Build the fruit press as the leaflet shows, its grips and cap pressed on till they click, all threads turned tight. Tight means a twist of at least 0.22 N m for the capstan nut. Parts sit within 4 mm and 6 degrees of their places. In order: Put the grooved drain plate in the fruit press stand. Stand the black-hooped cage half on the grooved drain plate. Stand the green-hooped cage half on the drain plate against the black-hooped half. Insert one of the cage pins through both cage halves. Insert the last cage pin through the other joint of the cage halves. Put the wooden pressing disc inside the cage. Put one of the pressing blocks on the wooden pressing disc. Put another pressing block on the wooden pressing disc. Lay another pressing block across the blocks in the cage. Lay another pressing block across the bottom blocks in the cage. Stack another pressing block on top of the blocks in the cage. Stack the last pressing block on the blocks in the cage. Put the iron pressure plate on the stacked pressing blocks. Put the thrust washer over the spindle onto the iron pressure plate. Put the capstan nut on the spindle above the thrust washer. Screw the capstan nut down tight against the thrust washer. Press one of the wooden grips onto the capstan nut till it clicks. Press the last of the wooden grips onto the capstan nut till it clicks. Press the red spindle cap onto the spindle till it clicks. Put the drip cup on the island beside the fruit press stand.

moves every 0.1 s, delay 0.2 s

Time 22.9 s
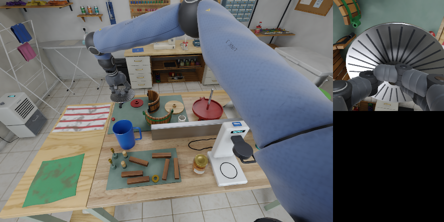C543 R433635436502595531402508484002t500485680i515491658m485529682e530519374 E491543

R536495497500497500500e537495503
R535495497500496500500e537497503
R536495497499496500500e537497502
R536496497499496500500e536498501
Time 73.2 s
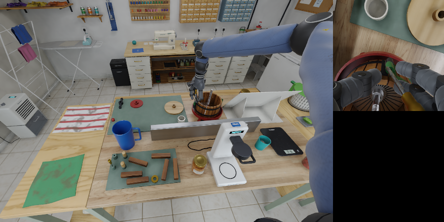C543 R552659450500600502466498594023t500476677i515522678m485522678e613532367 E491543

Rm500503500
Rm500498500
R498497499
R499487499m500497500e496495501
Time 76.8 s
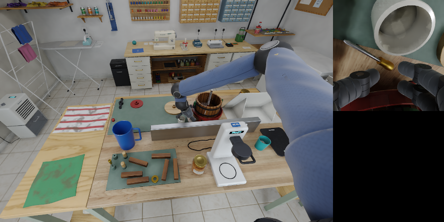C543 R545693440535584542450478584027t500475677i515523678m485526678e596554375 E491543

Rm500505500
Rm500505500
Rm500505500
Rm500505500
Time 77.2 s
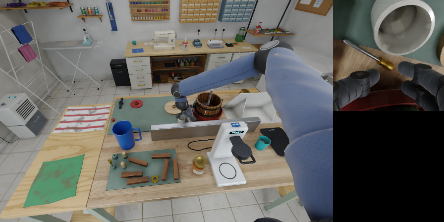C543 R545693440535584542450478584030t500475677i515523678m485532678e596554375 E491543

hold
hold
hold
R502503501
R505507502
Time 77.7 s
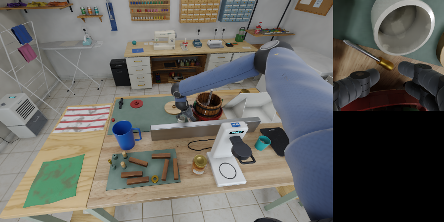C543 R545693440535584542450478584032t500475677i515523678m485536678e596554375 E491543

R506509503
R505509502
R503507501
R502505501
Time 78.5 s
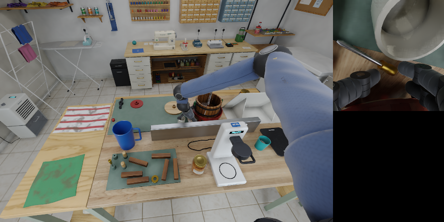C543 R548698442535584542450479584030t500477676i515523678m485536678e597557376 E491543

R500502500
R500504500
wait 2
R499500500t500499501
R498498499
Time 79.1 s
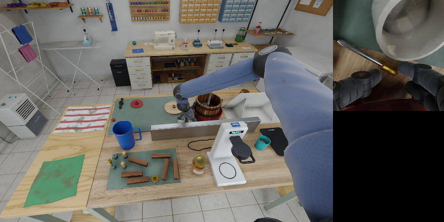C543 R548698442535584542450479584029t500478676i515523678m485536678e597558376 E491543

R498498499
hold
hold
Rt500504501i500497501
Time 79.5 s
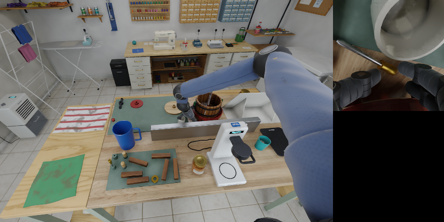C543 R548698442535584542450479584030t500477677i515523678m485536678e597557375 E491543

R499498499500500500500t500503501
hold
Rt500501500i500496500
Rt500501500i500496500
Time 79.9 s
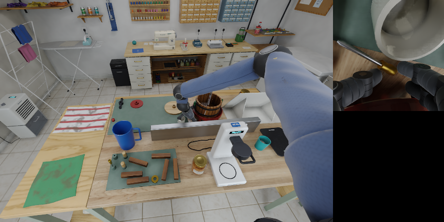C543 R548698442535584542450479584026t500480678i515521679m485536678e597557375 E491543

Rt500502500i500495499
Rt500502501i500495499
Ri500495499
Ri500495499
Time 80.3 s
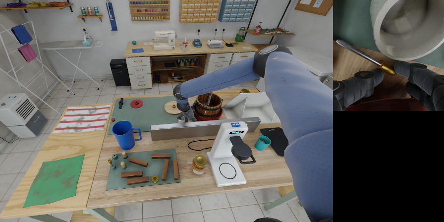C543 R548698442535584542450479584022t500482678i515516679m485536678e597557375 E491543

Rt500501500
Ri500495499
Rt500502500
hold
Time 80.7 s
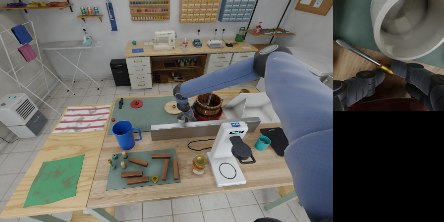C543 R548698442535584542450479584020t500482679i515512678m485536678e597557375 E491543

Rt500503500i500496499
R499499499499500499500t500503500i500495499
Ri500495498
R499500499499500499500
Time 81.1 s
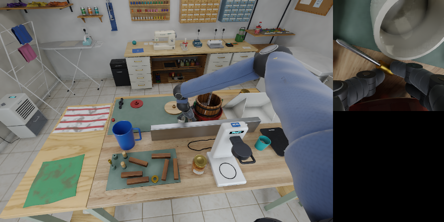C543 R548698442535584542450479584019t500483679i515511679m485536678e597557375 E491543

hold
R499500499499500498500i500499499
hold
R498500499i500497498
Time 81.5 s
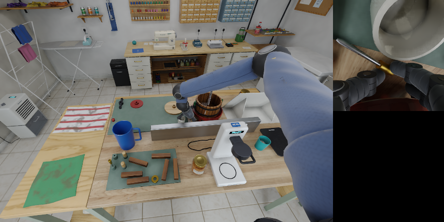C543 R548698442536584540450481584018t500483679i515512679m485536678e595557376 E491543

R499500499499500499500i500496498
Ri500495498
R499500499499500499500
hold
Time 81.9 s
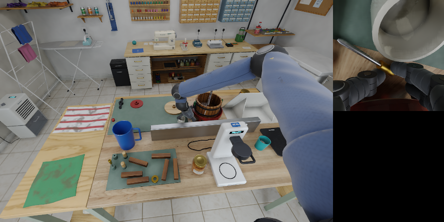C543 R548698442537584539450483585018t500484679i515512678m485536678e594558376 E491543

R499500499500500499500
hold
hold
Rt500507497i500493497
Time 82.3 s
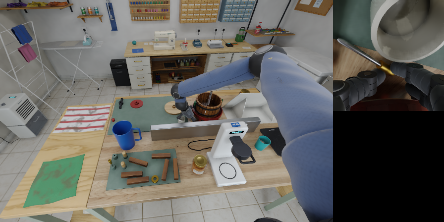C543 R548698442538584539449484585018t500484679i515512678m485536678e593558376 E491543

Rt500508496
Rt500509496
Rt500510495
Rt500511495
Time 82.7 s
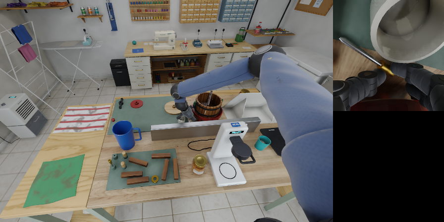C543 R548698442538584539449484585016t500486678i515512678m485536678e593558376 E491543

Ri500494497
hold
hold
hold
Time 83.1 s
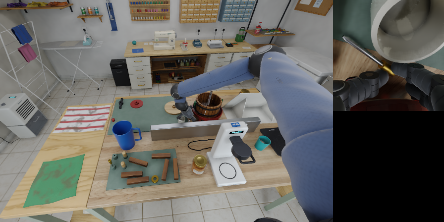C543 R548698442538584539449484585013t500490676i515514678m485536678e593558376 E491543

R498497498
R497495498
R497493498t500499501
R497492497t500494502
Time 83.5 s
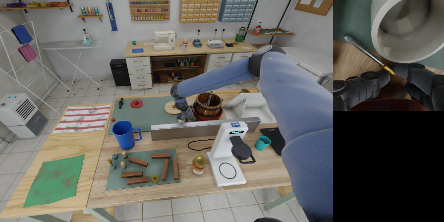C543 R547697442538584539449484585008t500494674i515512677m485536678e593557376 E491543

R496490496t500492503
R495488496t500497501
R495488495t500501500
R495489495t500503499
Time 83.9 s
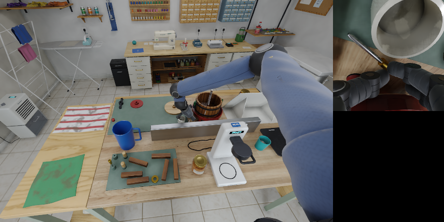C543 R546694441538584539449484585012t500488677i515507675m485536678e593555376 E491543

hold
R498497499
hold
hold
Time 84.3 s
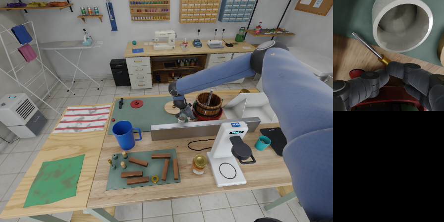C543 R545691440538584539449484585009t500490676i515507675m485536678e593554376 E491543

Rt500496500i500505502m500507501
Rt500496499i500505501
Ri500505501m500507501
Rt500495501i500505501m500507501
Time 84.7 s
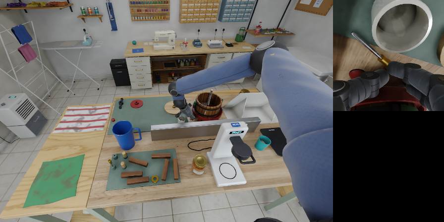C543 R545691440538584539449484585016t500487676i515510676m485541679e593554376 E491543

Rt500493501i500505501m500507500
Rt500493501i500505501m500507500
Ri500505501m500508500
Ri500505501m500508500
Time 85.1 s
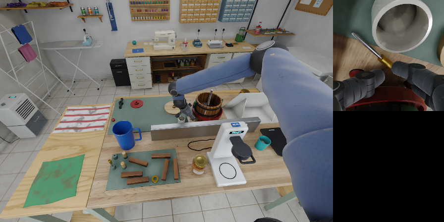C543 R545691440538584539449484585029t500481676i515515677m485549679e593554376 E491543

Ri500505501m500508500
Ri500505501m500508500
Rm500506500
Ri500502500m500505500
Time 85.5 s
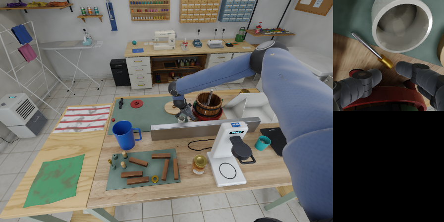C543 R545691440538584539449484585039t500479676i515521678m485558679e593554376 E491543

R500499499m500504500
R503504499498500500500
R506509499496500500500m500503500
R506511499496500499500m500503500
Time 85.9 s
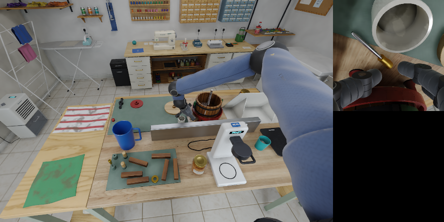C543 R545692440538584538449485585042t500479676i515523678m485564679e593555376 E491543

R505510499497500499500
R503507500m500502500
R502504501m500502500
R500501500
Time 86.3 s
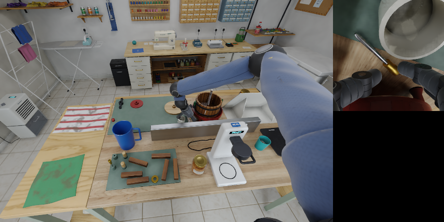C543 R548697440539586534449489586043t500479676i515523678m485566680e593558376 E491543

R500499498m500502500
R501499496
R502499495501500499500
R503499494m500502500
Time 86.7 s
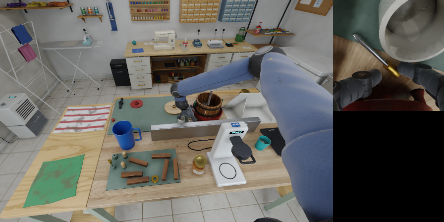C543 R548698440539585534449489585044t500479676i515523678m485568680e594558376 E491543

R503498493501499499500
R503498493i500499500
R503498494501500499500
R503498494501500499500m500501500
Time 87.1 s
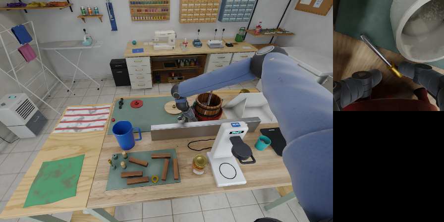C543 R550698438540585536448489585045t500479676i515523678m485569680e595558376 E491543

R502499493501500499500
R503499493501500499500
R503498493501499499500m500501500
R503498494501499499500i500501500
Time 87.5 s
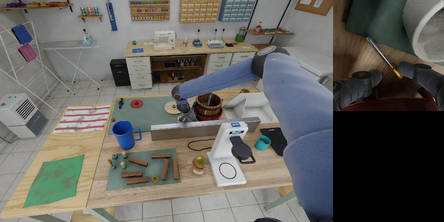C543 R552698436541584537448488585045t500479676i515522678m485570680e596558375 E491543

R502498494501500499500
R503499494501500499500i500501500m500501500
R503499494501500499500i500499500
R502498495501500499500i500499500
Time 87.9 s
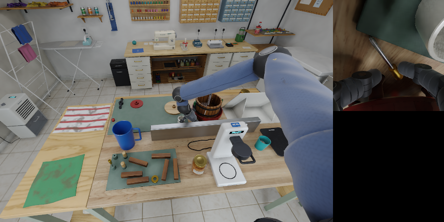C543 R553698434541583538447487584046t500479676i515523678m485571680e597558375 E491543

R499497497m500501500
R496494499
R492489499
R489483497m500501500e494492503
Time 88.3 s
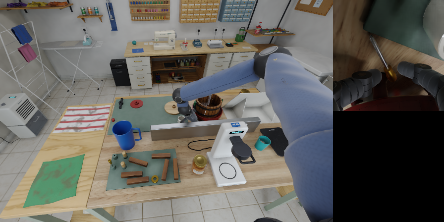C543 R553697433542582539447487584046t500479676i515522678m485572680e597558375 E491543

R487479495e493490503
R487479495m500501500e493490502
R489481496m500501500
R493490496
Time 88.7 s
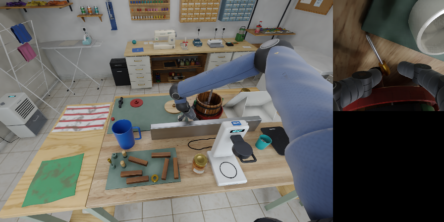C543 R549688432542582539447487584046t500479676i515522678m485572680e595551376 E491543

Rm500501500
R499498499m500501500
hold
R499497499500499500500m500501500
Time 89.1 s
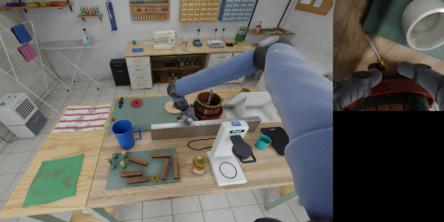C543 R547686431542582539447487584047t500479676i515522678m485574680e594550376 E491543

R496494500497498502500m500501500
R494491502495496505500m500501500
R492488505493495507500m500501500
R492488505492494507500m500501500
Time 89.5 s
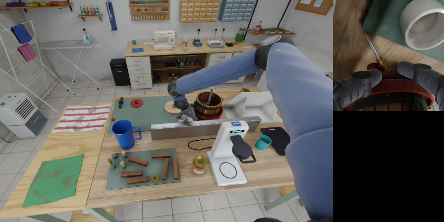C543 R546684432538585537445488583047t500479676i515522678m485574680e597549375 E491543

R491487505491494507500m500501500
R490488505491494507500m500501500
R490487506491494507500m500501500
R491488506490494506500m500501500
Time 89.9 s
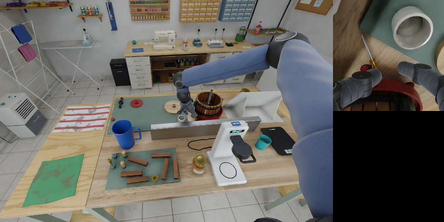C543 R542680434526592529439493579048t500479676i515522678m485576680e604546372 E491543

R492487505490494506500m500501500
R491488505491494506500m500501500
R493490504492495504500m500501500
R494492503494496503500m500501500e497498501
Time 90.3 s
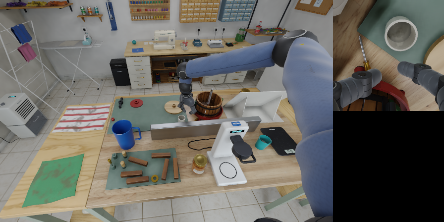C543 R538675437516597518432498574049t500479676i515522678m485577680e607544371 E491543

R496495501497497502500m500501500
Rm500501500
Rm500501500
Rm500501500
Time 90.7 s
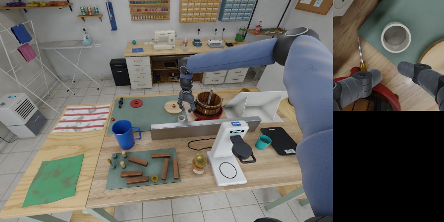C543 R537674438512598512429500571049t500479676i515522678m485578680e607543371 E491543

Rt500499500i500501500m500501500
Rt500489504i500510503m500503500
Rt500471507i500526505m500506500
Rt500447505i500548504m500508499
Rt500447498i500550500m500508498
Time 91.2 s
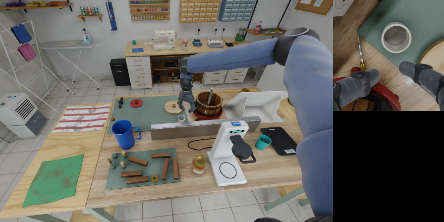C543 R537674438512598513429500571068t500467680i515532681m485582680e607543371 E491543

Rt500461494i500538496
Rt500480494i500524494m500503499
Rt500490497
hold
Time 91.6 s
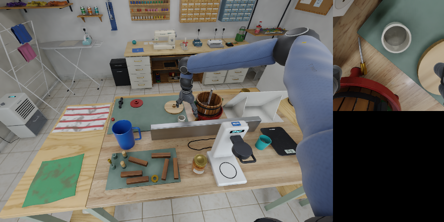C543 R537674437512598513429500571152t500413679i515584680m485590678e607543371 E491543

Rt500502499i500498499m500495500
Rt500511499i500489499m500487500
Ri500489500m500488500
Rt500510500i500489500m500489500
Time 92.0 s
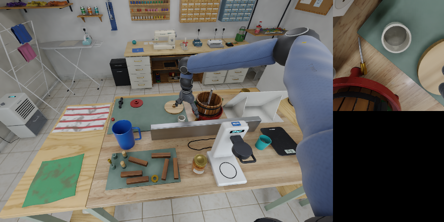C543 R537674437512598513429500571148t500414677i515584678m485584678e607543371 E491543

Rt500508500i500488500m500489500
Rt500507500i500489500m500488500
Rt500506500i500489500m500489500
Rt500506500i500489500m500488500
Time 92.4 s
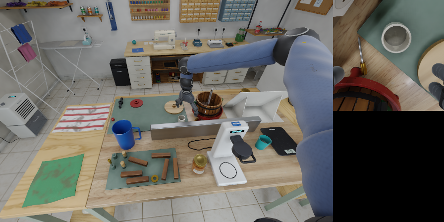C543 R537674437512598513429500571119t500426677i515568678m485567678e607543371 E491543

Rt500507500i500488500m500488500
Rt500508500i500488500m500488500
Rt500509500i500488500m500488500
Rt500509499i500488496m500488494
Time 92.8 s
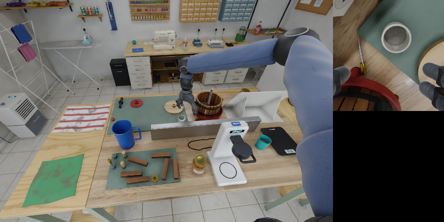C543 R537674437512598513429500571099t500434677i515556678m485555678e607543371 E491543

Rt500509499i500488490m500488489
Rt500510499i500488484m500487483
Rt500510500i500488486m500489487
Rt500512493i500489492m500490493
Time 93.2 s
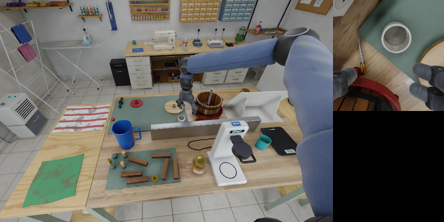C543 R537674437512598513429500571071t500445676i515539668m485538667e607543371 E491543

Rt500512488i500489497m500490498
Rt500513484i500494499m500495500
Rt500512489i500494500m500495500
Rt500509494i500495500m500495500
